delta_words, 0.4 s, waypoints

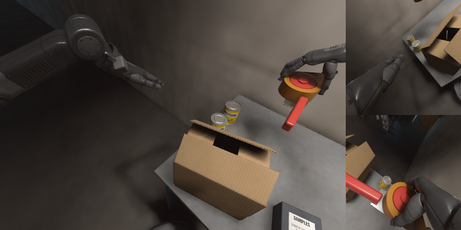R 423 310 425, 0 100 0, -75 0 66, 96, tips 16 -10 123, 21 108 123, 4 105 125, -13 100 122, -27 97 106. L -120 338 388, -10 99 -9, -71 -14 -69, 30, tips 56 -104 74, 26 -143 97, 4 -153 102, -17 -145 98, -40 -122 85. Base. Head 5 47. Camera 705, 0 73 68, 100 0 0

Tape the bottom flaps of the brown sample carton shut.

R left 1 up 1 away 1 tipaway 0 close 9t495514501i498477505m501480500r503494501l500501499 L down 1 away 1 tipaway 0i500501501m500501500r500500500l500500500 B493592376
